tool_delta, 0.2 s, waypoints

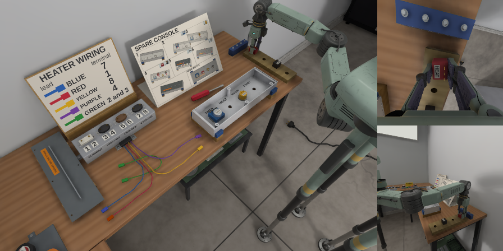R 339 912 1180, 0 100 0, 60 0 80, 31. Base. Camera 960, -2 81 59, 100 2 0

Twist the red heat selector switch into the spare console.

R500500486500500500490
